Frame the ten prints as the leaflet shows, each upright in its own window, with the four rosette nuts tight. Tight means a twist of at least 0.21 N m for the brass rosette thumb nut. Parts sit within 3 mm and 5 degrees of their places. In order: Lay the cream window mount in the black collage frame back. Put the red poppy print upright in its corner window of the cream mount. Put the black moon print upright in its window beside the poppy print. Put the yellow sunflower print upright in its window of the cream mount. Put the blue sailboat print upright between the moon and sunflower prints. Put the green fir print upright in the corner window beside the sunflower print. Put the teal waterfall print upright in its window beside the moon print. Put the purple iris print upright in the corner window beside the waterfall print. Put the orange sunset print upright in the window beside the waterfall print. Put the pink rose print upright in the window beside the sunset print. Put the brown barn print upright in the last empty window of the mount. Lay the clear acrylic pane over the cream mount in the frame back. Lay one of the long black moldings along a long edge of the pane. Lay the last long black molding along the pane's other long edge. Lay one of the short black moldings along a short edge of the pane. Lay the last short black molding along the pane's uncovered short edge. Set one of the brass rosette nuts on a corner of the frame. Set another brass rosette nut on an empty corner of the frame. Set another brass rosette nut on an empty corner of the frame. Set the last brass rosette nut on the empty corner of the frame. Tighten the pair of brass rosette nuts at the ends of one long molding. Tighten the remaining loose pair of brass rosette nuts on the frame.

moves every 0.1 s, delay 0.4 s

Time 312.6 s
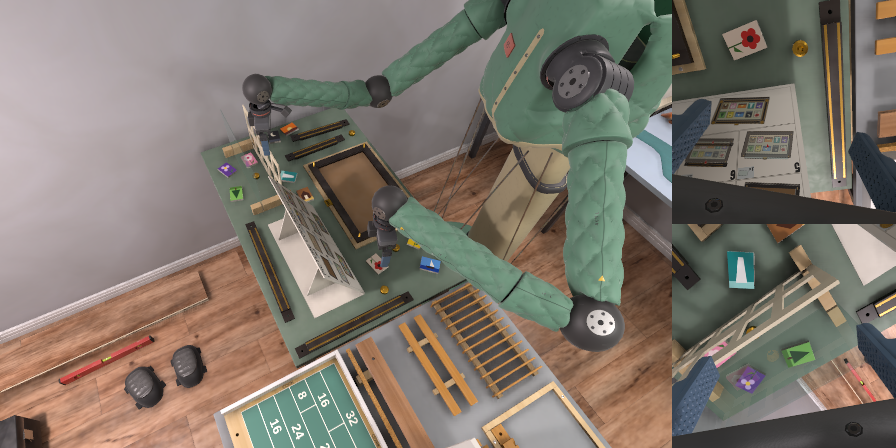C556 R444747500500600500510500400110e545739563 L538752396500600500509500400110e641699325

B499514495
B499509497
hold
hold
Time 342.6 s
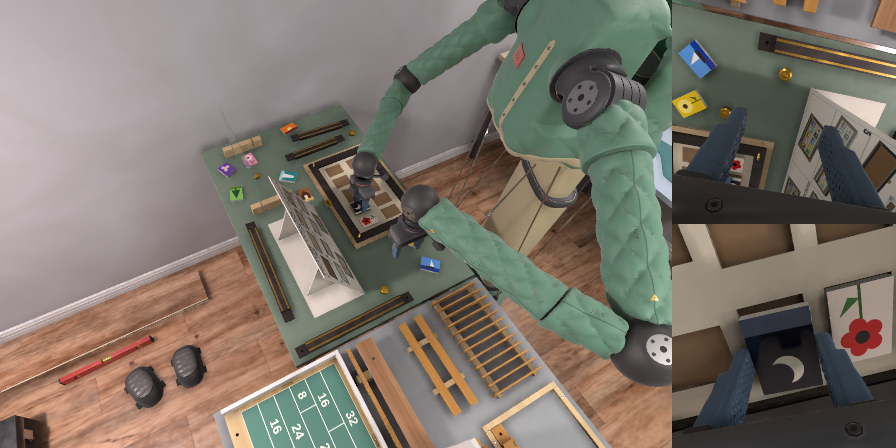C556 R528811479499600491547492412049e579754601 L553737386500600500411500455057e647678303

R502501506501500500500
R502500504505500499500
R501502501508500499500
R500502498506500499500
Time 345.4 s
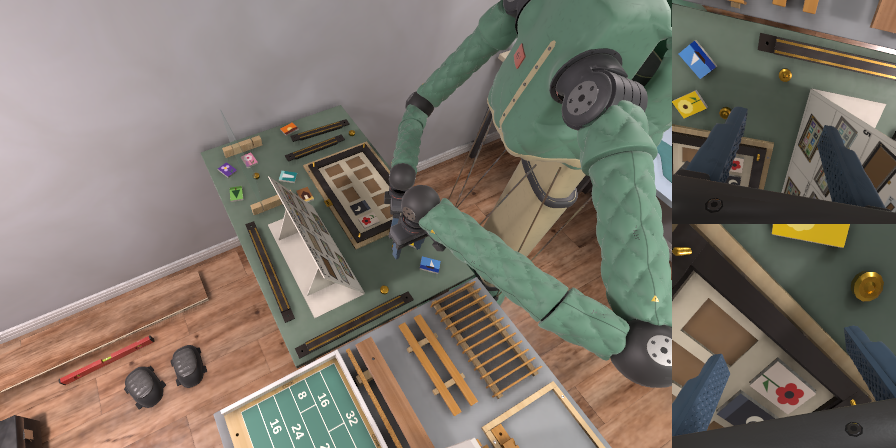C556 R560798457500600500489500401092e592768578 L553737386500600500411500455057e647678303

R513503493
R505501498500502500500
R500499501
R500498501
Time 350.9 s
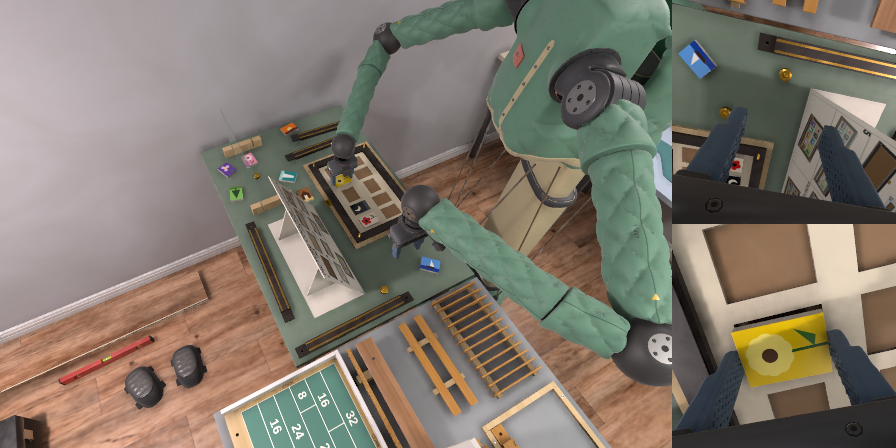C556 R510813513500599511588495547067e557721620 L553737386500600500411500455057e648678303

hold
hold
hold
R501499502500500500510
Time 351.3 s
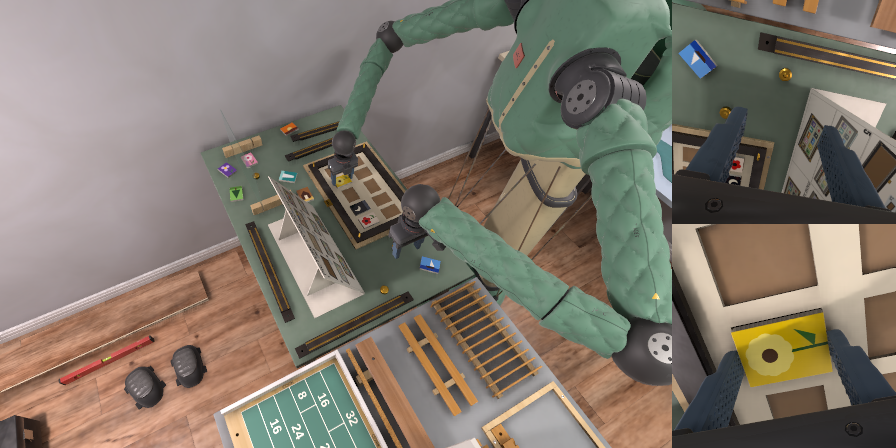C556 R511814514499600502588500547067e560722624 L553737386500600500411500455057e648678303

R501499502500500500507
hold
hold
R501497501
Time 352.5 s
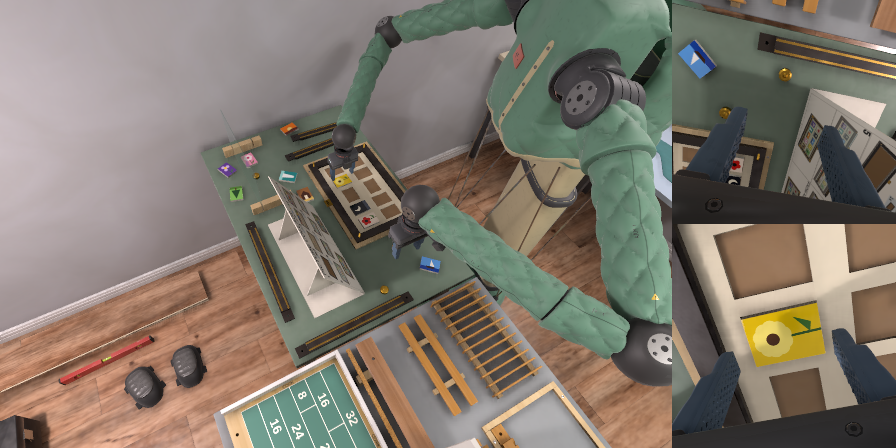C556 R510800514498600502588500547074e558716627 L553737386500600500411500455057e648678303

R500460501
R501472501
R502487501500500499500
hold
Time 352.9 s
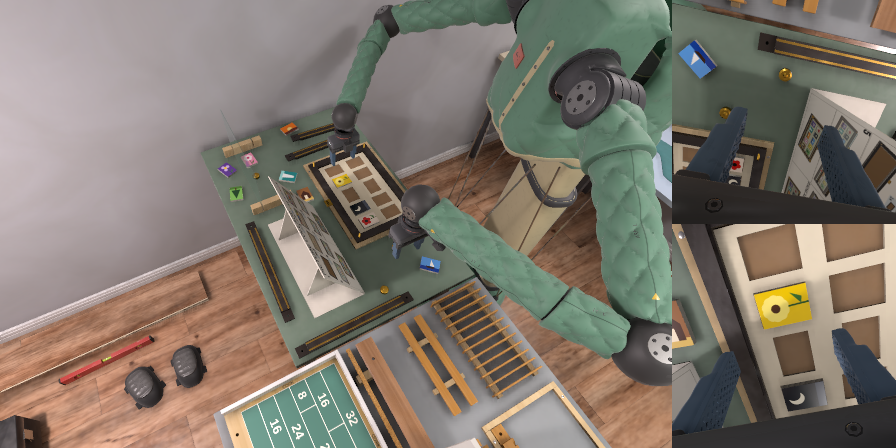C556 R511781514499600500588500547074e556710630 L553737386500600500411500455057e648678303

hold
hold
B500500502
B501500508
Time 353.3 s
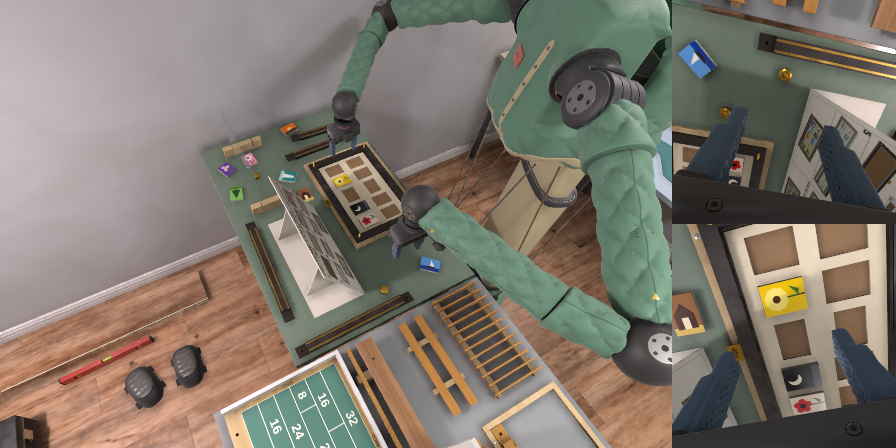C556 R511771514500600500588500547074e554704632 L553737386500600500411500455057e648678303

B503499517
B504499527
B505499536
B506499545
B507499551
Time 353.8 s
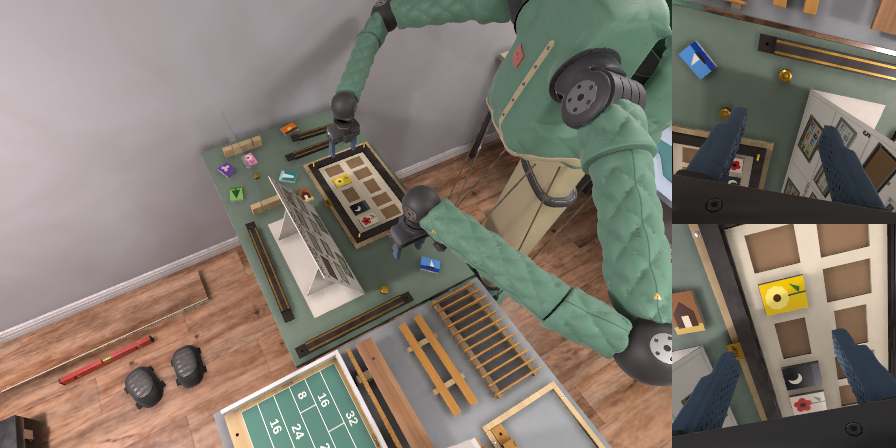C556 R511771512500600500588500548074e553704631 L554737385500600500411500454057e650678302

B508499559
B510498567
B510498573
B511498576
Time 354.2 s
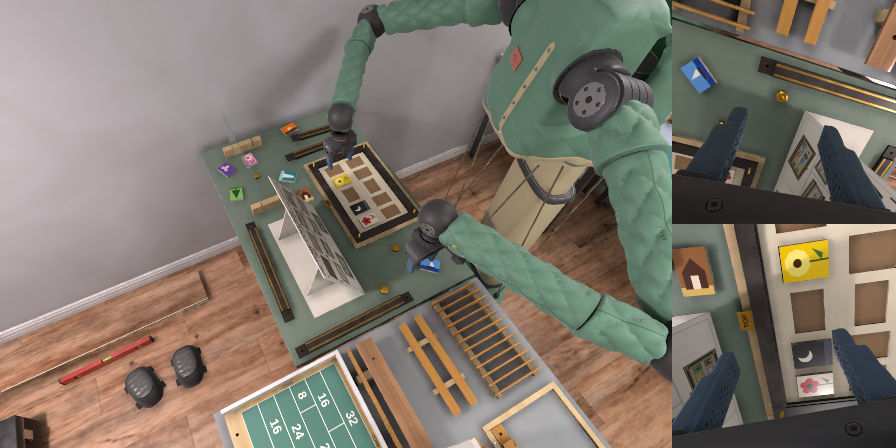C556 R507771496500600500583499556074e538704618 L564737374500600500416500446057e667678301

B511498580
B512498584
B512499584
B512499585
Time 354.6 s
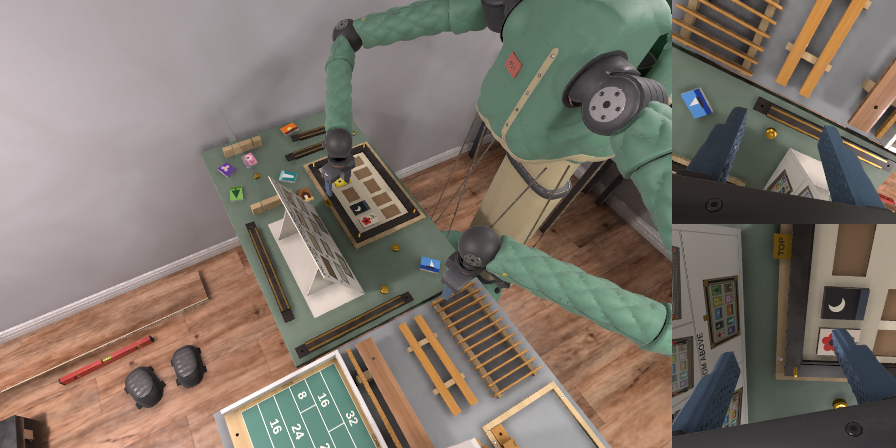C556 R507771465500600500571499571074e513704591 L585737356500600500428500431057e700678304

B511498583
B511498583
B511498580
B511498573
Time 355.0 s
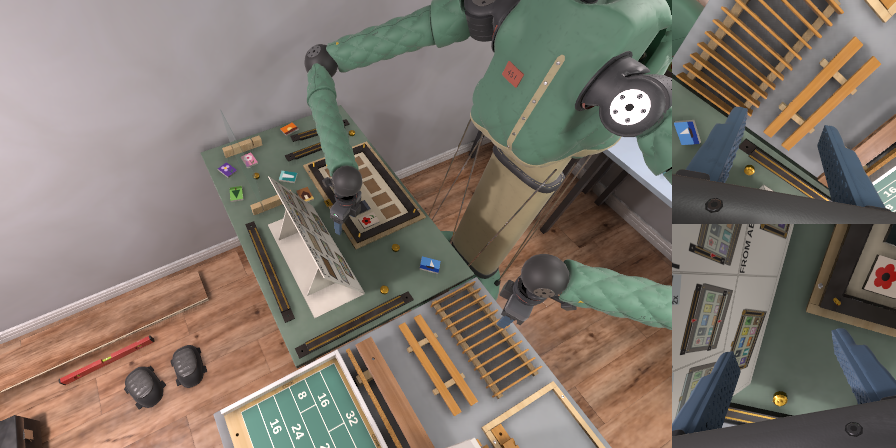C556 R516771422500600500549499587074e486704539 L620737338500600500449500414057e750677321

B510498570
B509499564
B508499559
B507499549
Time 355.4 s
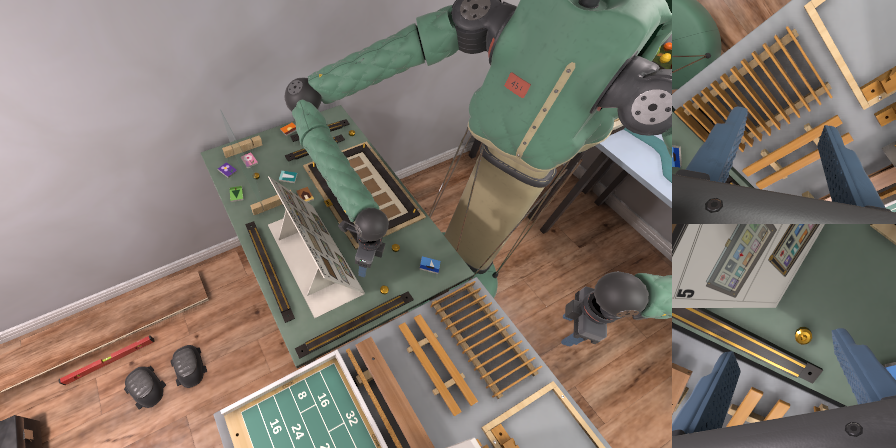C556 R530771391500600501530499595074e478704505 L650737330500600500468500405057e777677338

B506499543
B505499533
B503499525
B502500515
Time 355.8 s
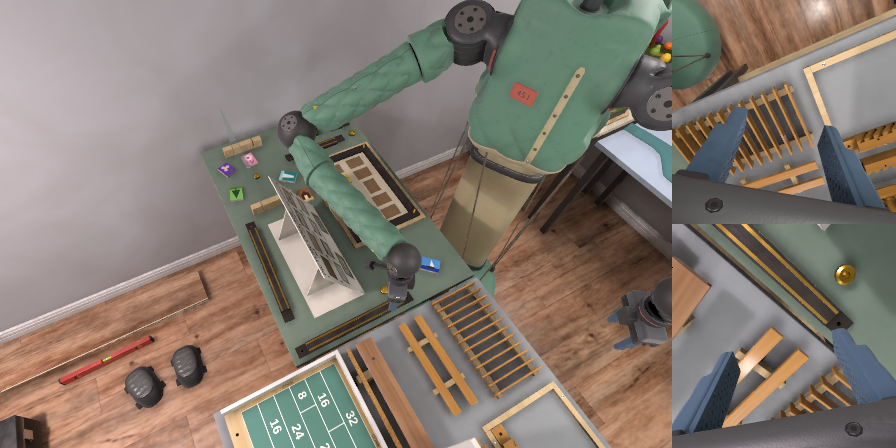C556 R549771366500600501511499599074e476704468 L678737329500600500487500401057e801678361

hold
hold
hold
R501499503500502500518
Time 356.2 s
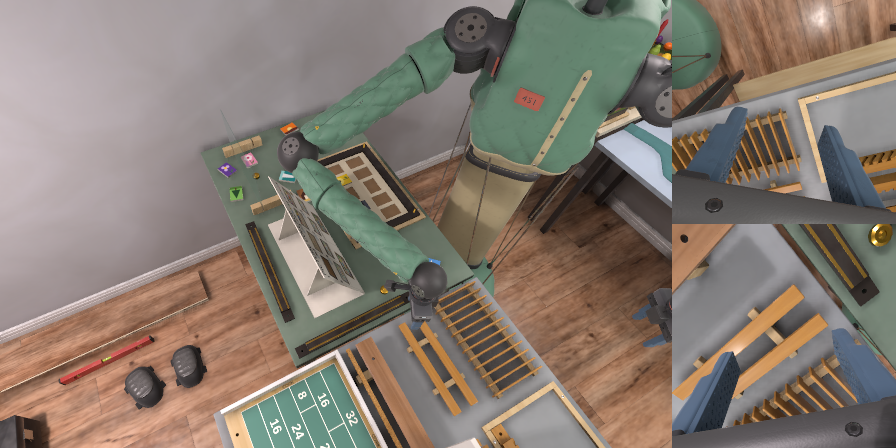C556 R561771354500600501500499600074e478704448 L694737331500600500497500400057e812678375

R505502514500511500500
R510505527500521500500
R516510542500532500500
R520513552500540500500
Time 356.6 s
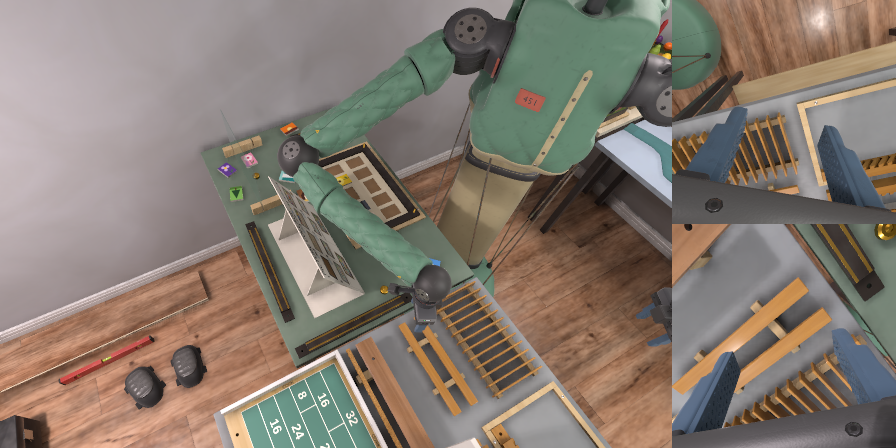C556 R563771352500600501499499600074e478704446 L695737331500600500498500400057e813678377

R522517557500545500500
R522519556499546500500
R522523555500545500500
R522525554500544500500
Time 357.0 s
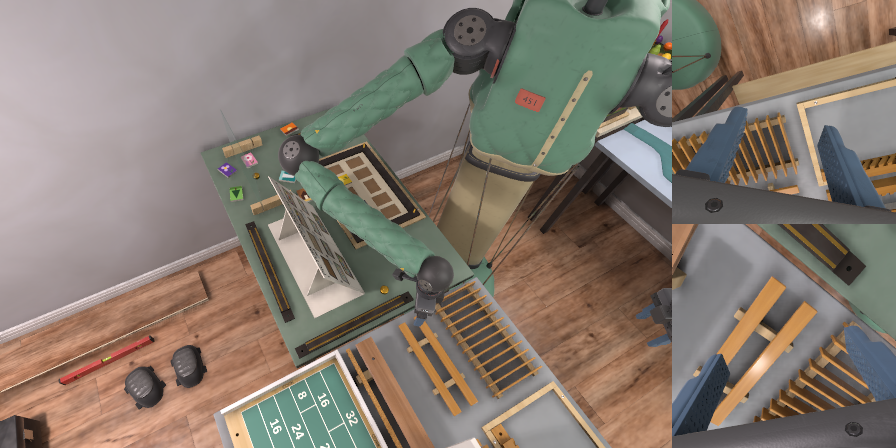C556 R568775365500600501535499594092e478712456 L695737331500600500498500400057e813678377

R521527551500542500500e513529535
R520530551500542500500
R519530549500540500500
R518530547500537500500
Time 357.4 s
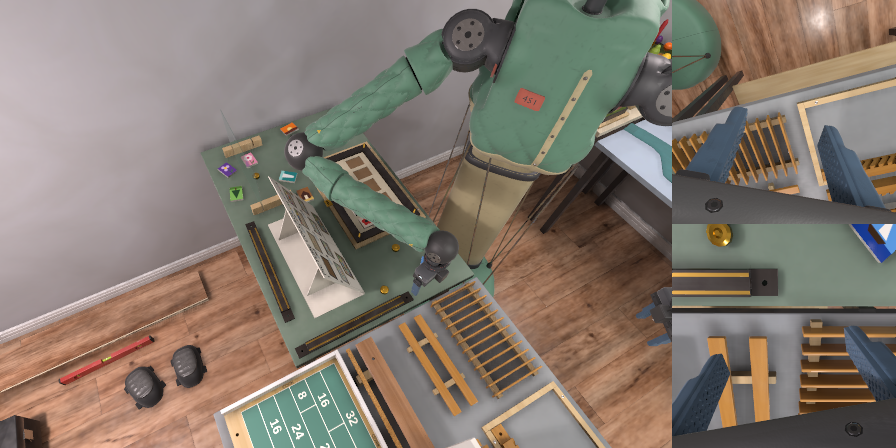C556 R576782386500600500581500559092e480722468 L695737332500600500498500400057e813678377

R514523536500529500500
R509516525500520500500
R505508514500511500500
hold
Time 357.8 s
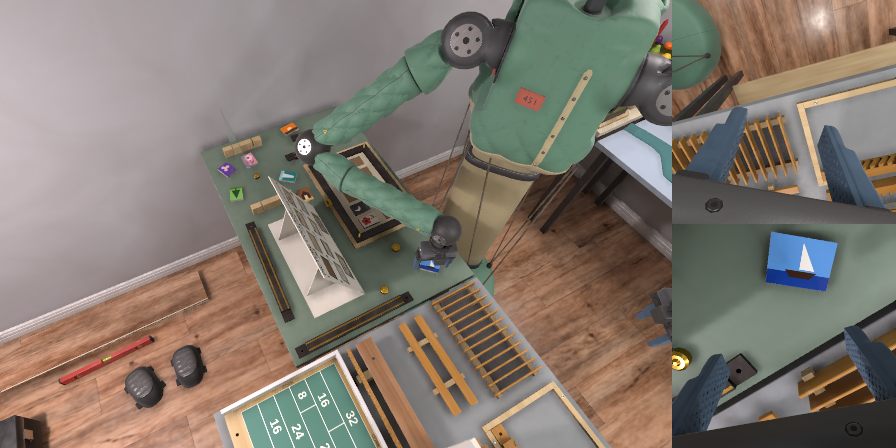C556 R585795407500600500600500503092e486735485 L695737331500600500498500400057e813678376

hold
hold
hold
hold
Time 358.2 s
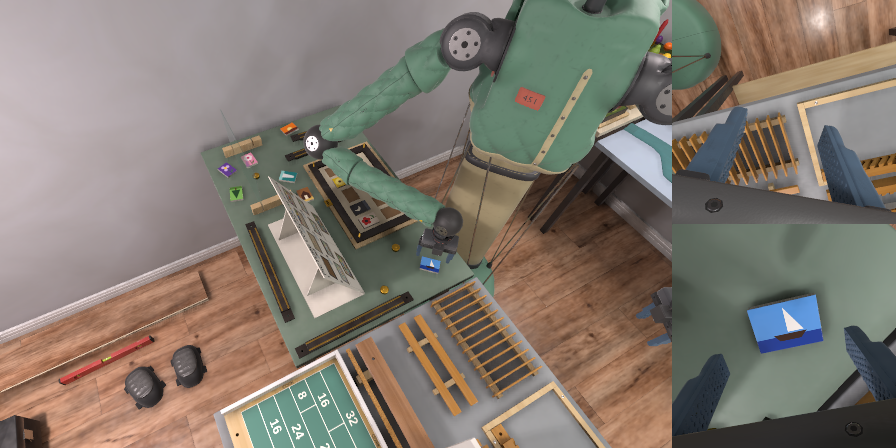C556 R589802418500600500596500471092e492741497 L696737331500600500498500400057e813679376

R500511501
R500523501500499500500e503504498
R501527501e504505498
R500524500
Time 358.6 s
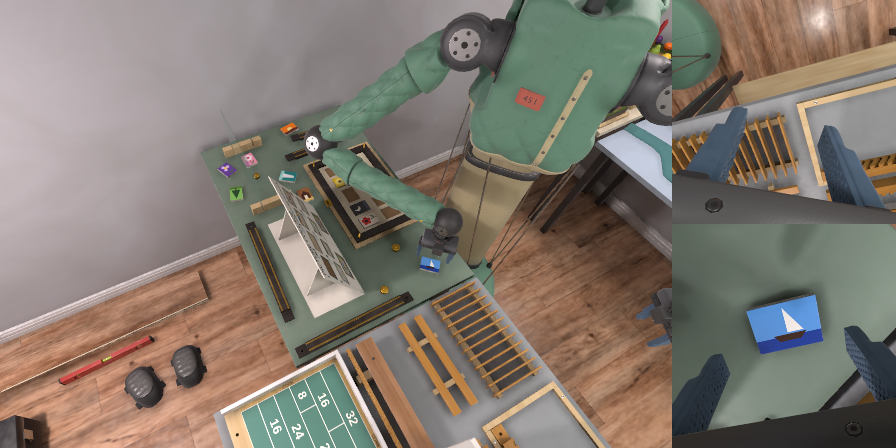C556 R589802418500600500596500471092e491741497 L695737331500600500498500400057e813678376

R500519501500499499500
R500513501500499499471
R500506501
R500501501
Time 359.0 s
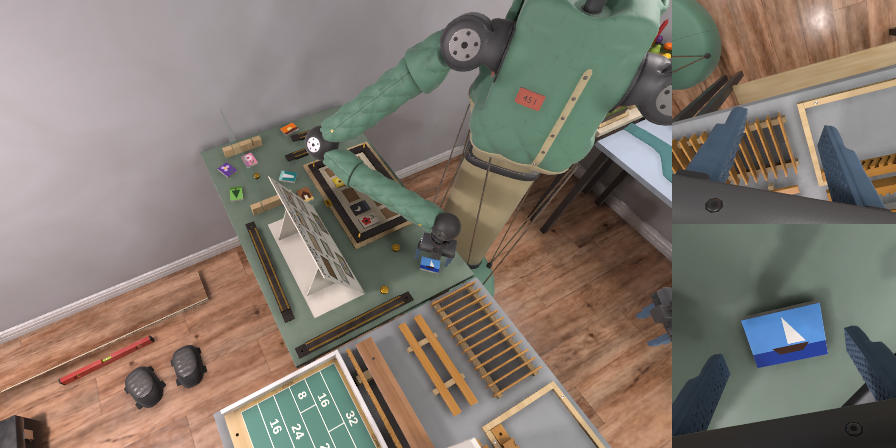C556 R589810418500600500596501472092e493742497 L695737331500600500498500400057e813678376

hold
hold
hold
R499498501500500500495
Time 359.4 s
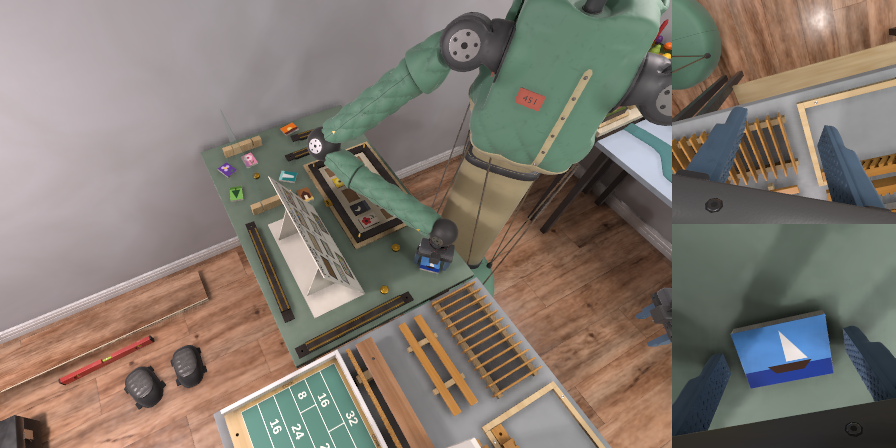C556 R590816418500600500596500473080e494744498 L695737331500600500498500400057e813678376

R499497501
R499490502
R497482505499498500500
R485477519499486500500
R471478534500472499500
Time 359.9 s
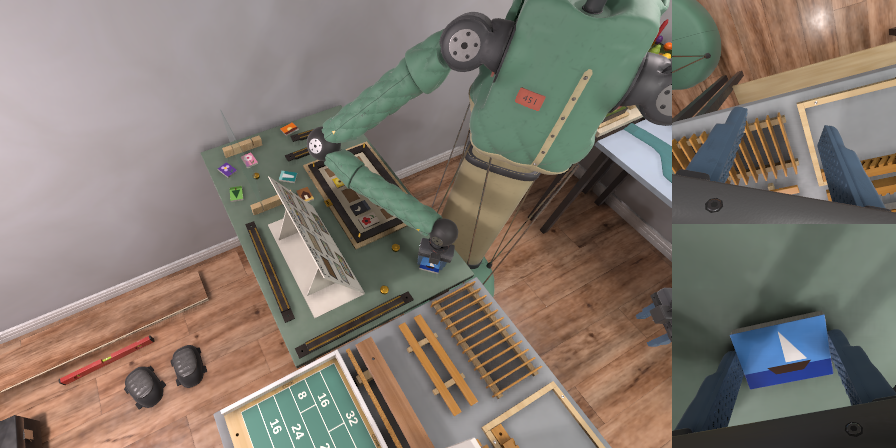C556 R590816418500600500596500473067e494744498 L695737331500600500498500400057e813678376

R460481546500462499500e456442527
R457486549499459498500e459436531
R457488551499458498500
R457490551499458499500
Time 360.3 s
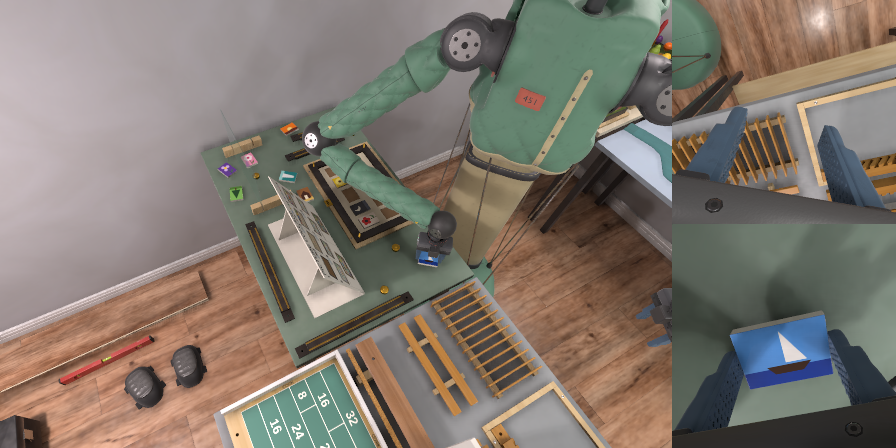C556 R586809422500600500599500486067e490740499 L695737331500600500498500400057e813678376

R457492551499458499500
R457494551499458499500
R456495551498457499500
R455497551498457499500
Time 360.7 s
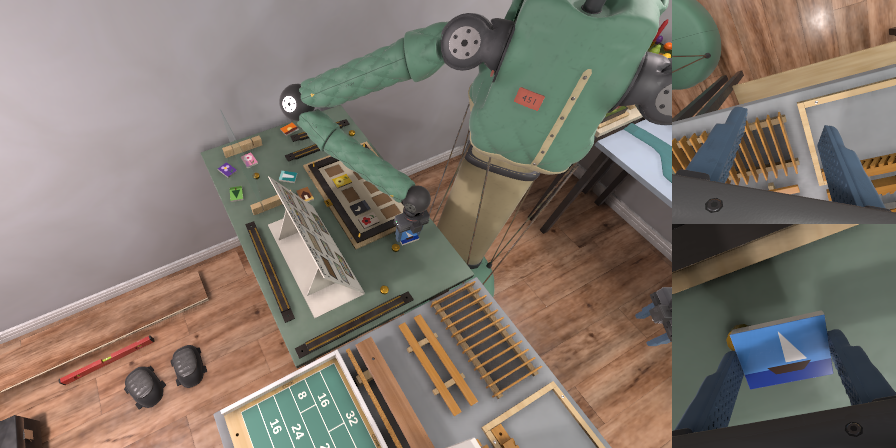C556 R568803443503600499590498544067e473713514 L695737332500600500498500400057e813678376

R456499551498457499500
R456501551498457499500
R457503550497458499500
R459505549497459499500
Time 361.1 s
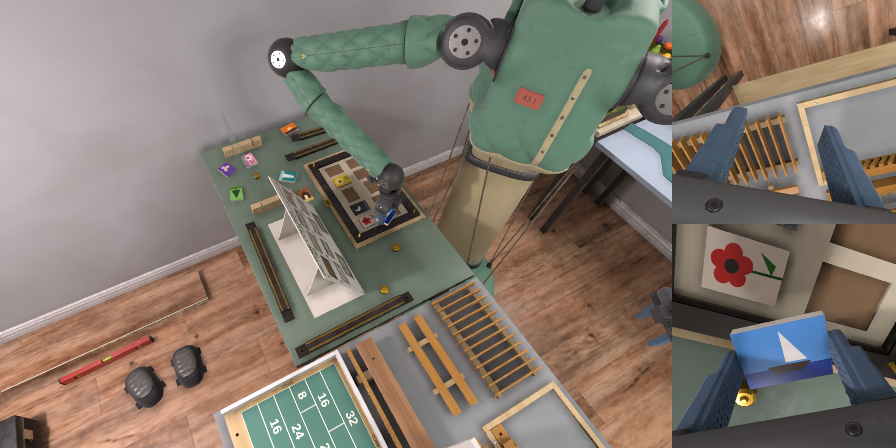C556 R549801464505600499547499588067e465685532 L695737331500600500498500400057e813678376

R462511545497462499500
R468517537498469500500
R482520522499482500500
R494519508
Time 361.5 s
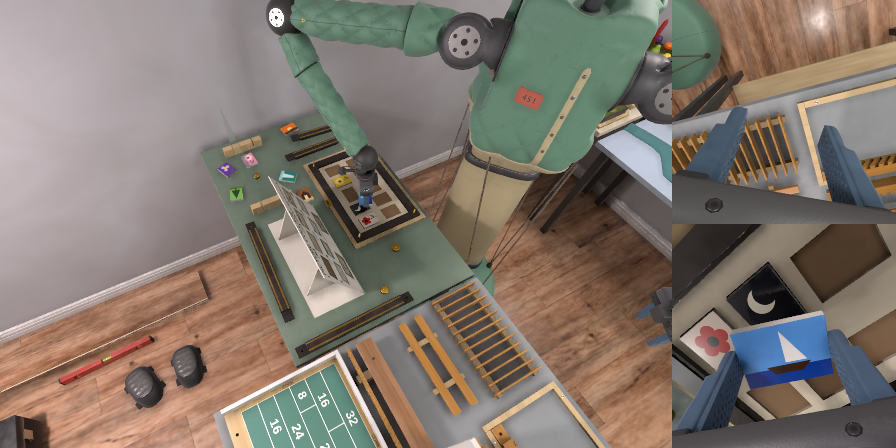C556 R530802485507600499487502599067e466660548 L695737332500600500498500400057e813678376

R501511501
R501503500
hold
hold
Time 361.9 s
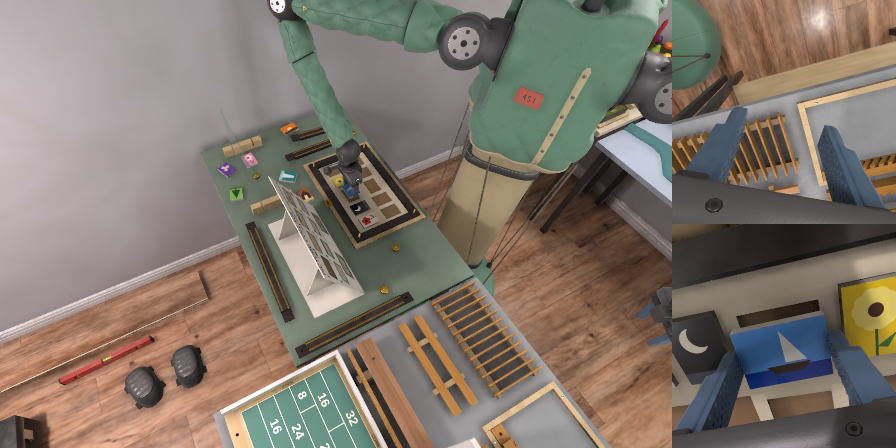C556 R519810497508600499452505588067e467651553 L695737332500600500498500400057e813679376

R502498501500499500500
hold
R501501500499500500500
R501506499499502500500
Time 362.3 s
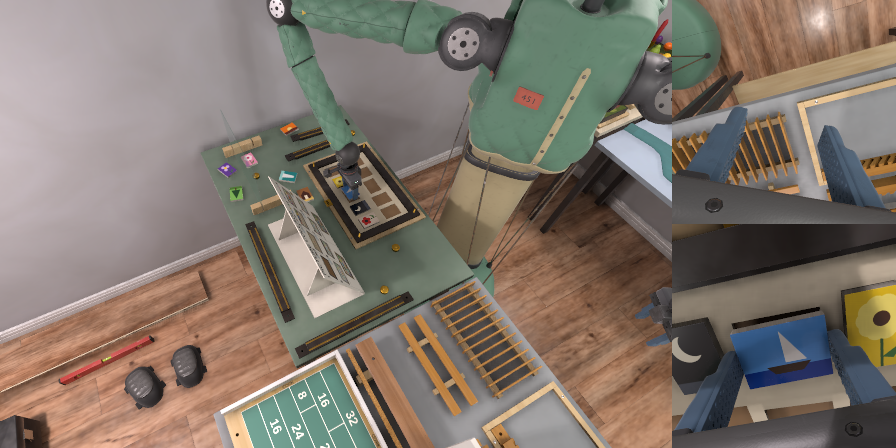C556 R519812497508600499452504588067e467654552 L695737331500600500498500400057e813679376

R500506500
R498503501
R497500502501501503500
R499502502501501507500
